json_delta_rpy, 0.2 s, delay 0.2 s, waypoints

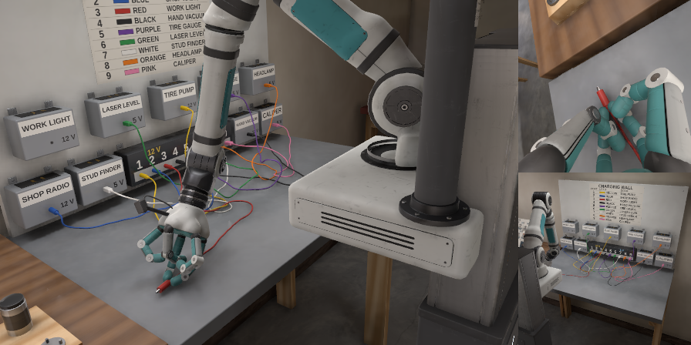R 406 295 24, -10 62 -78, 13 -77 -63, 20, tips 0 28 99, 25 -8 108, 9 9 144, -9 10 146, -25 -8 109. Base. Camera -221 740 526, 60 -71 -36, -78 -63 -5

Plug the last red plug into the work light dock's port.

{"arm": {"position": {"x": -1.3, "y": 1.6, "z": 28.0}, "rotation": {"roll": 0.3, "pitch": 0.4, "yaw": -0.5}, "grip": 0.03, "thumb": {"thumb_x": 0.0, "thumb_y": -0.2, "thumb_z": 0.6}, "index": {"index_x": -0.4, "index_y": 0.4, "index_z": 0.4}, "middle": {"middle_x": -5.0, "middle_y": -1.2, "middle_z": -2.3}, "ring": {"ring_x": 4.9, "ring_y": -0.5, "ring_z": -1.5}, "little": {"little_x": 0.0, "little_y": 0.4, "little_z": 0.8}}, "base": {"forward": -0.2, "left": 0.1, "turn_left": 0.0}}
